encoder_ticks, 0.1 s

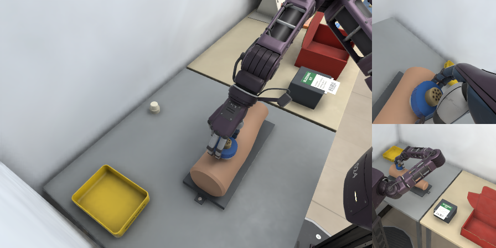R joints 123 37 -121 126 99 -32 11, 394 -3 910, 0 -1 -100, 32 95 -1, 61, tips 13 1 105, 20 75 105, 5 75 106, -9 35 47, -18 35 43. Torso joints 538. Camera 338 333 1368, 28 -59 -76, -90 -43 0
3449,2473,671,3478,3176,1684,2177,61,13,1,105,20,75,105,5,75,106,-9,35,47,-18,35,43,538

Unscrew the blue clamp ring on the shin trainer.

3470,2460,673,3546,2920,1623,2616,61,13,2,105,20,77,105,5,76,106,-9,34,48,-17,34,43,537
